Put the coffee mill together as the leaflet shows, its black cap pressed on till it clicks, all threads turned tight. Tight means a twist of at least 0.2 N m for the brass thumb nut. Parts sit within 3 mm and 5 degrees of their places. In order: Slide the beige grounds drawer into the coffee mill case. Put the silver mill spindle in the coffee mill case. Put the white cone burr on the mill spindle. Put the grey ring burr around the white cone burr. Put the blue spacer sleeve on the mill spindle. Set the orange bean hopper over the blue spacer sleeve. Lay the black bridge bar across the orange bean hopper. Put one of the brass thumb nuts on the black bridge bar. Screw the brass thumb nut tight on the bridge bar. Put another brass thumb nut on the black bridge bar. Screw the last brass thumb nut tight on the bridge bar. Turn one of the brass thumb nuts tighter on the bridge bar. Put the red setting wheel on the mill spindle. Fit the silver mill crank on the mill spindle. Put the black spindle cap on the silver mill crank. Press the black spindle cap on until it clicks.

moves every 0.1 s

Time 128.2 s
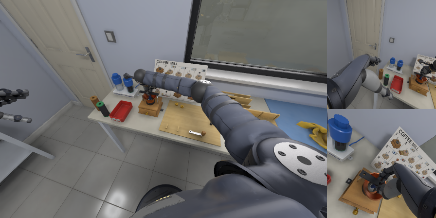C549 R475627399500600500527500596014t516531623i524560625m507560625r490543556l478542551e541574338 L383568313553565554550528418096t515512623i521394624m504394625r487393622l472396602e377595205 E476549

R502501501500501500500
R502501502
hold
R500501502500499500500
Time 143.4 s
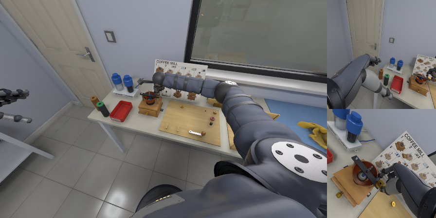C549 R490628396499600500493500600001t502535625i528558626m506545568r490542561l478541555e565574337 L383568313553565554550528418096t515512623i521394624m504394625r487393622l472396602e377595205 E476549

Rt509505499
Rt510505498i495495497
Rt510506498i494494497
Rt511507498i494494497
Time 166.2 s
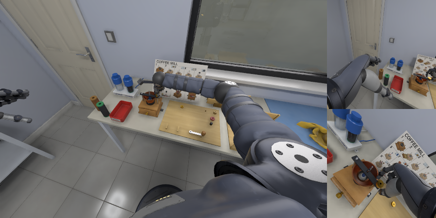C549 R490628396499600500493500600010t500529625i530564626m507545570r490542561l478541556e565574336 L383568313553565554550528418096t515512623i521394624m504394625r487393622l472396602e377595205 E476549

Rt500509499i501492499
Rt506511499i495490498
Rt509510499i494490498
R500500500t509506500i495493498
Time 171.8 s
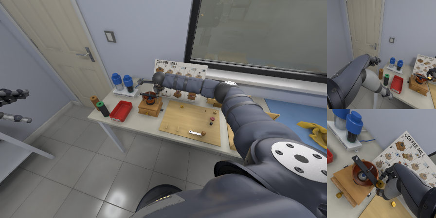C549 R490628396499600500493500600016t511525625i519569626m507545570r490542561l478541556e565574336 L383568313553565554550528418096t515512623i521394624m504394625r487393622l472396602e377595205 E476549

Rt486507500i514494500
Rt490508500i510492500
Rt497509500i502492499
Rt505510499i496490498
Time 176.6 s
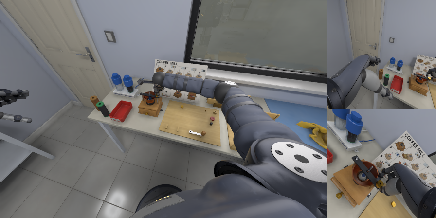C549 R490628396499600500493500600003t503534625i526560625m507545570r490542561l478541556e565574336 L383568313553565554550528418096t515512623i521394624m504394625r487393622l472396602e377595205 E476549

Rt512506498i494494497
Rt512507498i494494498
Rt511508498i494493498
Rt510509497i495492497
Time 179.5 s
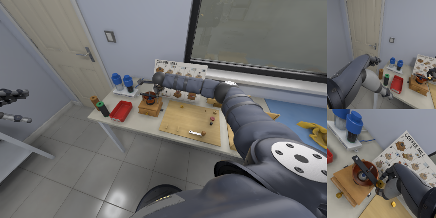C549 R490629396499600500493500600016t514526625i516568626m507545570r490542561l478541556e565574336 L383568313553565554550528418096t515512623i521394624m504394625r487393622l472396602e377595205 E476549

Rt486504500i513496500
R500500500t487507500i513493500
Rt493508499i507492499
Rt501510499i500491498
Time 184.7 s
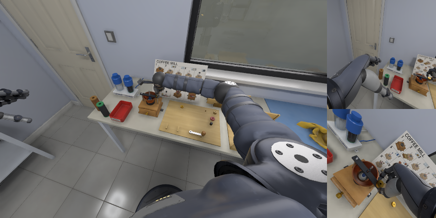C549 R490629396499600500493500600008t508530625i520563626m507545570r490542561l478541556e565574336 L383568313553565554550528418096t515512623i521394624m504394625r487393622l472396602e377595205 E476549

Rt510510497i496491497
Rt505500500i497500500
Rt502497500i498503500
Rt501495500i500504500
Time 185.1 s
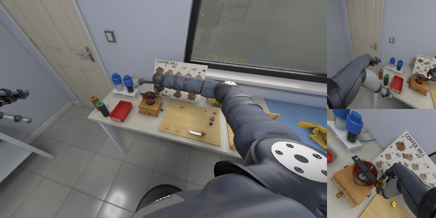C549 R490629396499600500493500600012t514528625i515566626m507545570r490542561l478541556e565574336 L383568313553565554550528418096t515512623i521394624m504394625r487393622l472396602e377595205 E476549

Rt498497499i502503499
Rt492499500i507501500
Rt487504500i513497500
Rt486507500i514494500
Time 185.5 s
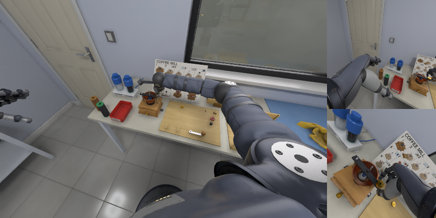C549 R490629396499600500493500600015t507526625i522568626m507545570r490542561l478541556e565574336 L383568313553565554550528418096t515512623i521394624m504394625r487393622l472396602e377595205 E476549

Rt492508500i509492500
Rt499509500i501491499
Rt506510499i495490498
Rt508510499i493490497
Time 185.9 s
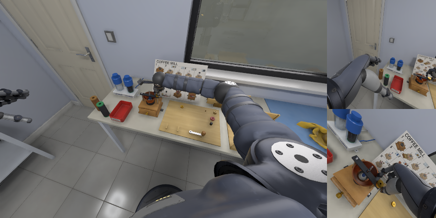C549 R490629396499600500493500600001t501535625i529558625m507545570r490542561l478541556e565574336 L383568313553565554550528418096t515512623i521394624m504394625r487393622l472396602e377595205 E476549

Rt509506500i495494498
hold
Rt510506499i496494498
Rt510506498i495494497
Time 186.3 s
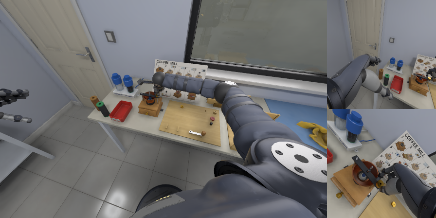C549 R490629396499600500493500600003t502534625i526559626m507545570r490542561l478541556e565574336 L383568313553565554550528418096t515512623i521394624m504394625r487393622l472396602e377595205 E476549

Rt512506498i494494497
Rt512507498i494494497
Rt512508497i494493497
Ri495492497
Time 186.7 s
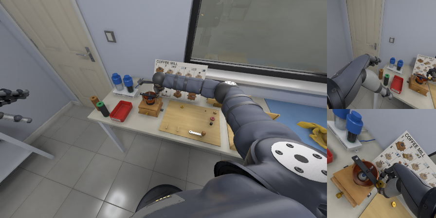C549 R490629396499600500493500600009t510530625i520564626m507545570r490542561l478541556e565574336 L383568313553565554550528418096t515512623i521394624m504394625r487393622l472396602e377595205 E476549

Rt509510497
Rt503499500i498501500
Rt502496500i499504500
Rt499496500i500504500
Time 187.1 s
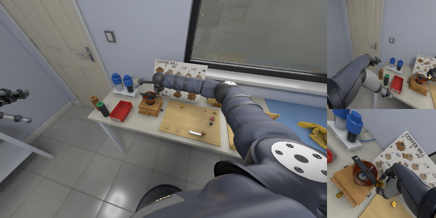C549 R490629396499600500493500600012t515528625i516566626m507545570r490542561l478541556e565574336 L383568313553565554550528418096t515512623i521394624m504394625r487393622l472396602e377595205 E476549

Rt494497500i505502500
Rt488501500i510499500
Rt486506500i514495500
Rt489508500i511493500
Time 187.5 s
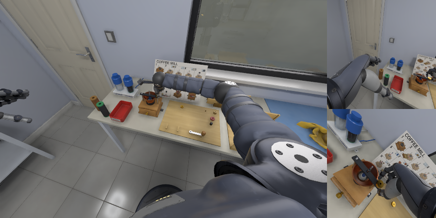C549 R490629396499600500493500600014t504527625i525567626m507545570r490542561l478541556e565574336 L383568313553565554550528418096t515512623i521394624m504394625r487393622l472396602e377595205 E476549

Rt496509499i504492499
Rt504510499i497490498
Rt508511499i494489498
Rt509506500i495493498
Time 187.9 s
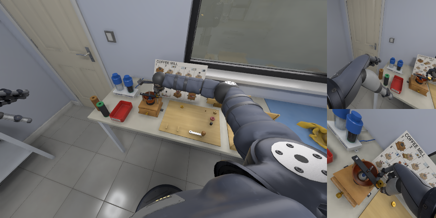C549 R490629396499600500493500600001t501535624i528558625m507545570r490542561l478541556e565574336 L383568313553565554550528418096t515512623i521394624m504394625r487393622l472396602e377595205 E476549

Rt509506500
R500501500t509506499i496494497
Rt510506499i495494498
Rt511506498i494495497
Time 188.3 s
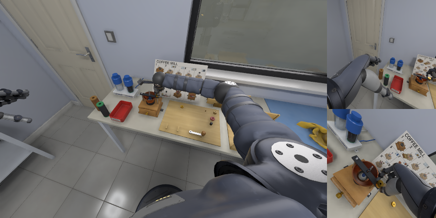C549 R490629396499600500493500600003t503534624i526560625m507545570r490542561l478541556e565575337 L383568313553565554550528418096t515512623i521394624m504394625r487393622l472396602e377595205 E476549

Rt512506498i494494498
Rt512507497i494493497
Rt511509497i494492497
Rt510510497
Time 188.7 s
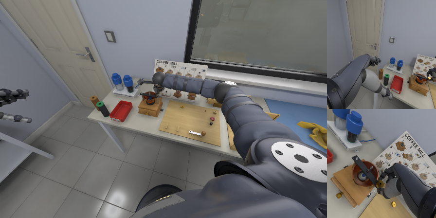C549 R489629396499600500493500600009t510530624i518564626m507545570r490542561l478541556e565575336 L383568313553565554550528418096t515512623i521394624m504394625r487393622l472396602e377595205 E476549

Rt505500500i497501500
Rt502497500i499503500
Rt501496500i500504500
Rt497497500i503503500
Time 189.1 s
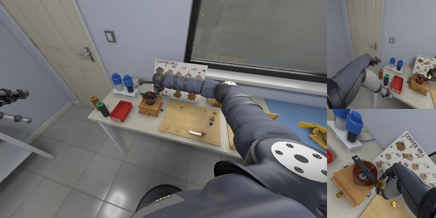C549 R490629396499600500493500600013t515528624i515566626m507545570r490542561l478541556e565575336 L383568313553565554550528418096t515512623i521394624m504394625r487393622l472396602e377595205 E476549

Rt491500500i509500500
Rt486504500i513496500
Rt486507500i513493500
Rt493508500i507493500
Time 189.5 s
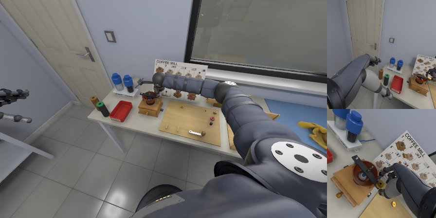C549 R490629396499600500493500600011t502529625i528565626m507545570r490542561l478541556e565575336 L383568313553565554550528418096t515512623i521394624m504394625r487393622l472396602e377595205 E476549

Rt501509500i500491499
Rt508511499i495490498
Rt508510499i494490497
Rt508506499i495494498
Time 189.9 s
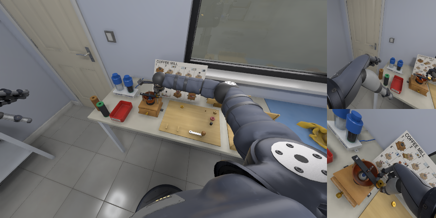C549 R490629396499600500493500600001t501535625i528558625m507545570r490542561l478541556e565575336 L383568313553565554550528418096t515512623i521394624m504394625r487393622l472396602e377595205 E476549

Rt509506499
Rt510505499i495494498
Rt511506498i495495497
Rt512506498i494494497
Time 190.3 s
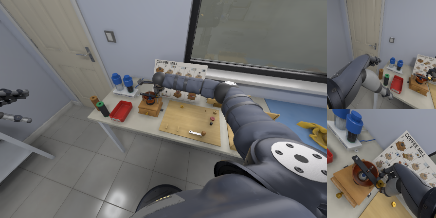C549 R489629396499600500493500600005t504533625i525561626m507545570r490542561l478541556e565575336 L383568313553565554550528418096t515512623i521394624m504394625r487393622l472396602e377595205 E476549

Rt512508498i494494497
Rt511509497i494492497
Ri495491497
Rt508510497
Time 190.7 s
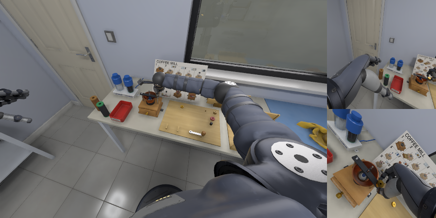C549 R490629396499600500493500600010t512530625i517564626m507545570r490542561l478541556e565575336 L383568313553565554550528418096t515512623i521394624m504394625r487393622l472396602e377595205 E476549

Rt503498500i498502500
Rt502496500i500505500
Rt499496500i502504500
Rt493498500i507502500
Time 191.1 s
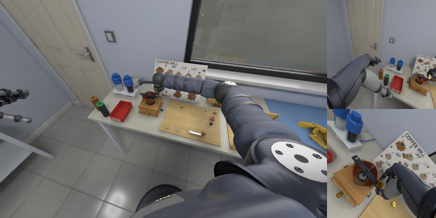C549 R490629396499600500493500600015t515526625i516568625m507545570r490542561l478541556e565575336 L383568313553565554550528418096t515512623i521394624m504394625r487393622l472396602e377595205 E476549

Rt487503500i511497500
Rt485507500i513494500
Rt490508500i509493500
Rt498509499i503492499
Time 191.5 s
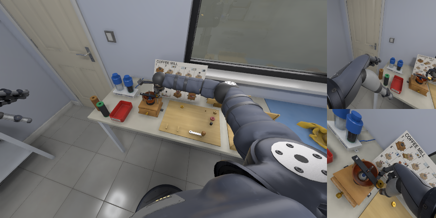C549 R490629396499600500493500600008t499531625i530563626m507545570r490542561l478541556e565575336 L383568313553565554550528418096t515512623i521394624m504394625r487393622l472396602e377595205 E476549

Rt506510499i497490498
Rt508510499i494489498
Rt509506500i495493498
hold
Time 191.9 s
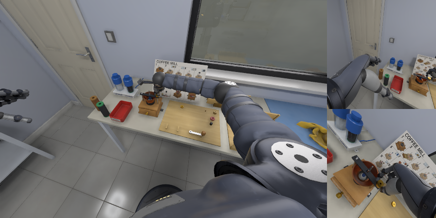C549 R489629396499600500493500600002t501535625i528558626m507545570r490542561l478541556e565575337 L383568313553565554550528418096t515512623i521394624m504394625r487393622l472396602e377595205 E476549

Rt509506499i495494497
Rt511506498i495495497
Rt512506498i494495497
Rt512507498i494494497
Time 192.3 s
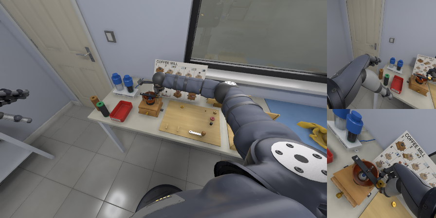C549 R490629396499600500493500600006t505532624i524562625m507545570r490542561l478541556e565575336 L383568313553565554550528418096t515512623i521394624m504394625r487393622l472396602e377595205 E476549

Rt512508498i494493498
Ri495492498
Rt509510497
Rt504499500i497501500
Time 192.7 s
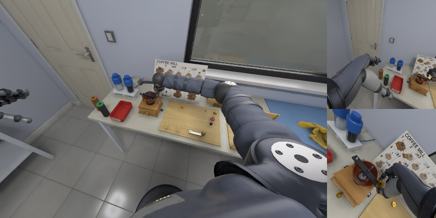C549 R490629396499600500493500600010t513530625i516565626m507545570r490542561l478541556e565575336 L383568313553565554550528418096t515512623i521394624m504394625r487393622l472396602e377595205 E476549

Rt502496500i498504500
Rt500495500i499504500
Rt496497499i504503499
Rt490501500i510499500
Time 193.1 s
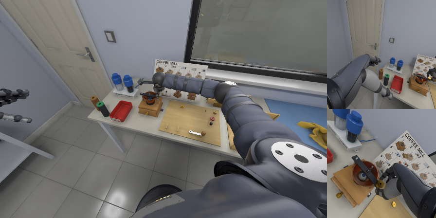C549 R490629396499600500493500600016t514525625i516568626m507545570r490542561l478541556e565575336 L383568313553565554550528418096t515512623i521394624m504394625r487393622l472396602e377595205 E476549

Rt486505500i514495500
Rt487507500i513493500
Rt494508499i505492499
Rt502510499i498491498
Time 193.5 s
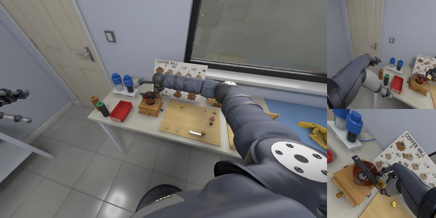C549 R490629396499600500493500600007t499531625i531562625m507545570r490542561l478541556e565575336 L383568313553565554550528418096t515512623i521394624m504394625r487393622l472396602e377595205 E476549

Rt508511499i494489498
Rt509507500i495492498
Rt509506500
Ri496494498
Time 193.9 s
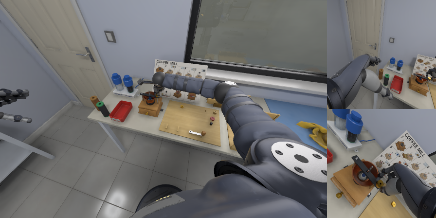C549 R490629396499600500493500600002t502535625i527558625m507545570r490542561l478541556e565575337 L383568313553565554550528418096t515512623i521394624m504394625r487393622l472396602e377595205 E476549

Rt510506499i495495498
Rt511506498i494495497
Rt512506498i494495497
Rt512507498i494493497
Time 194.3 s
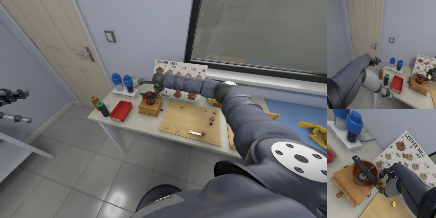C549 R490629396499600500493500600007t506532624i523562625m507545570r490542561l478541556e565575336 L383568313553565554550528418096t515512623i521394624m504394625r487393622l472396602e377595205 E476549

Rt511508497i494492497
Rt510510497
Rt505500500i496501500
Rt503498500i499503500
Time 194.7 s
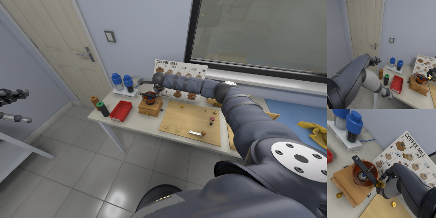C549 R490629396499600500493500600010t513529625i516564625m507545570r490542561l478541556e565575336 L383568313553565554550528418096t515512623i521394624m504394625r487393622l472396602e377595205 E476549

Rt501496500i499505500
Rt498497500i502503500
Rt492499500i507501500
Rt487503500i513496500
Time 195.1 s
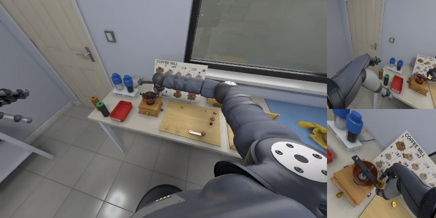C549 R490629396499600500493500600016t512526625i518569626m507545570r490542561l478541556e565575336 L383568313553565554550528418096t515512623i521394624m504394625r487393622l472396602e377595205 E476549

Rt486507500i514493500
Rt491508500i508492500
Rt500509499i501492499
Rt507511499i495490498
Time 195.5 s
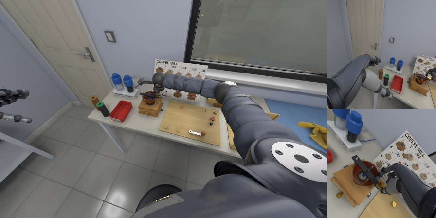C549 R490629396499600500493500600004t499533625i530560626m507545570r490542561l478541556e565575336 L383568313553565554550528418096t515512623i521394624m504394625r487393622l472396602e377595205 E476549

Rt509510498i494490497
Rt509506499i496493498
Ri496494498
Rt509505499i495494498
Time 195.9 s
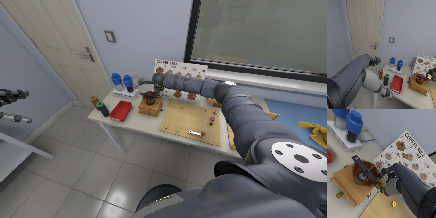C549 R490629396499600500493500600002t502535624i527558625m507545570r490542561l478541556e565575336 L383568313553565554550528418096t515512623i521394624m504394625r487393622l472396602e377595205 E476549

Rt510506499i494495498
Rt511506498i494495497
Rt512507498i494494497
Rt512508497i495493497
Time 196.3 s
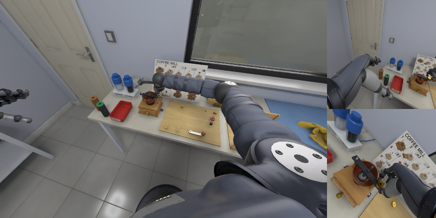C549 R490629396499600500493500600008t507531624i521563626m507545570r490542561l478541556e565575336 L383568313553565554550528418096t515512623i521394624m504394625r487393622l472396602e377595205 E476549

Rt510509497i495492497
Rt509510497
Rt503499500i497502500
Rt502496500i499504500
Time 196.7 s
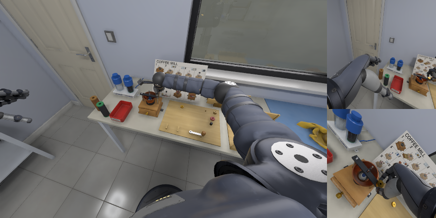C549 R490629396499600500493500600011t515529624i515565625m507545570r490542561l478541556e565575336 L383568313553565554550528418096t515512623i521394624m504394625r487393622l472396602e377595205 E476549

Rt499496500i500504500
Rt494498500i505502500
Rt488502500i511499500
Rt486506500i514495500
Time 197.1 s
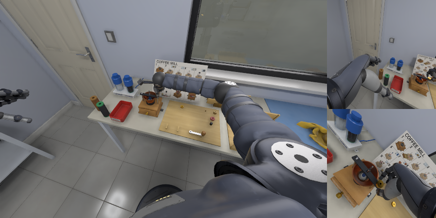C549 R490629396499600500493500600015t509526624i520568626m507545570r490542561l478541556e565575336 L383568313553565554550528418096t515512623i521394624m504394625r487393622l472396602e377595205 E476549

Rt489508500i511493500
Rt496508500i504492500
Rt504510499i498490498
Rt508510499i494489497
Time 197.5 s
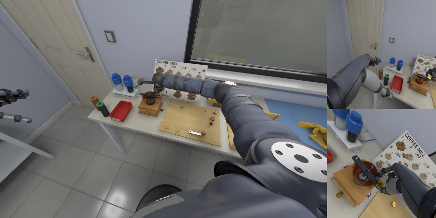C549 R490629396499600500493500600002t500535625i530559625m507545570r490542561l478541556e565575336 L383568313553565554550528418096t515512623i521394624m504394625r487393622l472396602e377595205 E476549

Rt509507500i495493498
R500500500
Rt509506499i495494498
Rt510505499i495494498
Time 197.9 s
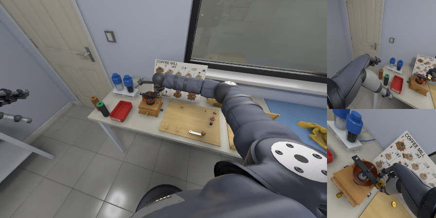C549 R490629396499600500493500600002t502535625i527559626m507545570r490542561l478541556e565575336 L383568313553565554550528418096t515512623i521394624m504394625r487393622l472396602e377595205 E476549

Rt511505498i494494497
Rt512506498i494494497
Rt512508498i494493497
Rt511509497i494492497
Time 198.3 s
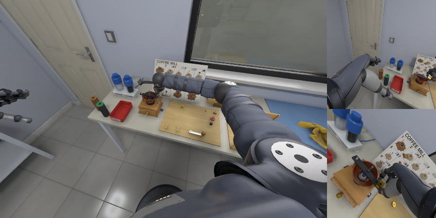C549 R490629396499600500493500600009t508530625i520563626m507545570r490542561l478541556e565575336 L383568313553565554550528418096t515512623i521394624m504394625r487393622l472396602e377595205 E476549

Rt509510497
Rt505500500i497501500
Rt502497500i499503500
Rt501496500i500505500
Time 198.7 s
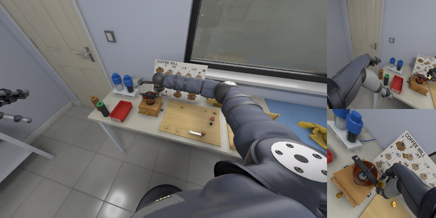C549 R490629396499600500493500600012t514528625i515566626m507545570r490542561l478541556e565575336 L383568313553565554550528418096t515512623i521394624m504394625r487393622l472396602e377595205 E476549

Rt497497500i503503500
Rt491500500i509500500
Rt486504500i513495500
Rt486507500i513493500
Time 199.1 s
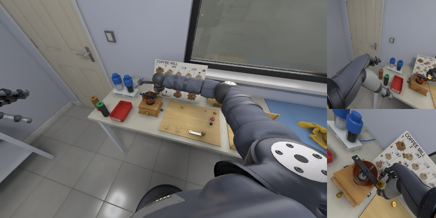C549 R490629396499600500493500600014t506527625i523567626m507545570r490542561l478541556e565575336 L383568313553565554550528418096t515512623i521394624m504394625r487393622l472396602e377595205 E476549

Rt493508499i507492499
Rt502510499i500491499
Rt508511499i495490498
Rt508509499i494490498
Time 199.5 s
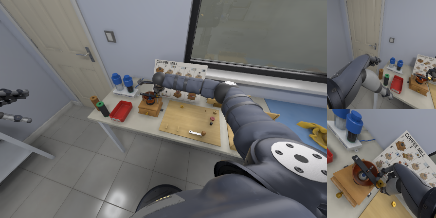C549 R490629396499600500493500600001t501535624i529558625m507545570r490542561l478541556e565575336 L383568313553565554550528418096t515512623i521394624m504394625r487393622l472396602e377595205 E476549

Rt508506500i495494498
Rt509505500
Rt509505499i495494497
Rt511506498i495494497
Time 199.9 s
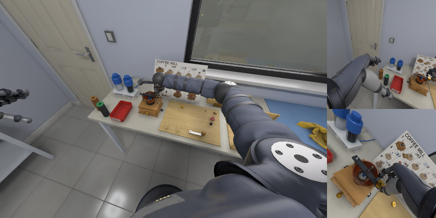C549 R490629396499600500493500600003t502534625i526559626m507545570r490542561l478541556e565575336 L383568313553565554550528418096t515512623i521394624m504394625r487393622l472396602e377595205 E476549

Rt511506498i494494497
Rt511507498i494494497
Rt511508498i495493497
Rt510509497i496492497
